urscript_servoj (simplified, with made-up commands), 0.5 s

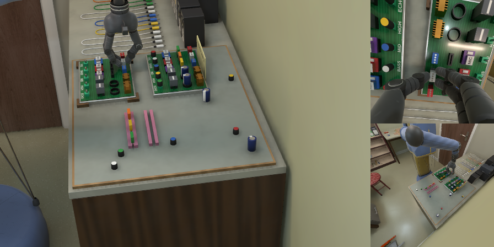R joints 108 10 -111 108 -68 12 -5, 644 103 61, -2 0 -100, -98 -21 3, 10, tips 0 -16 177, 15 16 178, -15 15 178. Torso joints 607. Base. Camera 878 -1715 1112, -1 81 -59, 100 0 -3
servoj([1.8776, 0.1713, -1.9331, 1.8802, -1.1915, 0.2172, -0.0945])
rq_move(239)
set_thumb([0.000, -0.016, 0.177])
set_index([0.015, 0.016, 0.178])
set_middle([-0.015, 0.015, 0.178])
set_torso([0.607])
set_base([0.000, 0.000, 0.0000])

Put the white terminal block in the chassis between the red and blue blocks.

servoj([1.8762, 0.1711, -1.9338, 1.8799, -1.1908, 0.2159, -0.0945])
rq_move(217)
set_thumb([0.000, -0.023, 0.177])
set_index([0.015, 0.022, 0.178])
set_middle([-0.015, 0.022, 0.178])
